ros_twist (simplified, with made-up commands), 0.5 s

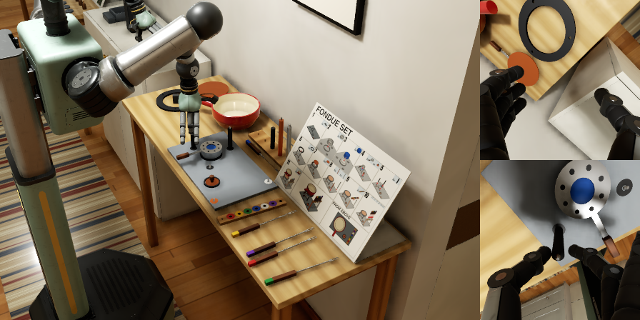R 421 -66 102, 0 0 -100, -50 -86 0, 21, tips 0 -20 145, 23 95 135, 0 18 147, -23 100 131. L 492 422 203, 24 -24 -94, -53 78 -33, 88, tips 0 54 145, 23 -52 147, 0 -52 147, -23 -52 147. Base. Camera -223 -1559 1135, 40 71 -59, 87 -49 -1

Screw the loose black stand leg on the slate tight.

right_twist: {linear: {x: 0.002, y: -0.001, z: 0.000}, angular: {x: -0.01, y: 0.00, z: 2.16}}
right_gripper: {position: 0.021}
right_thumb: {thumb_x: 0.000, thumb_y: 0.000, thumb_z: 0.000}
right_index: {index_x: 0.000, index_y: 0.005, index_z: -0.004}
right_middle: {middle_x: 0.000, middle_y: 0.000, middle_z: 0.000}
right_ring: {ring_x: 0.000, ring_y: 0.000, ring_z: 0.000}
left_twist: {linear: {x: 0.000, y: 0.000, z: 0.000}, angular: {x: 0.00, y: 0.00, z: 0.00}}
left_gripper: {position: 0.089}
left_thumb: {thumb_x: 0.000, thumb_y: 0.000, thumb_z: 0.000}
left_index: {index_x: 0.000, index_y: 0.000, index_z: 0.000}
left_middle: {middle_x: 0.000, middle_y: 0.000, middle_z: 0.000}
left_ring: {ring_x: 0.000, ring_y: 0.000, ring_z: 0.000}
cmd_vel: {linear: {x: 0.000, y: 0.000}, angular: {z: 0.000}}
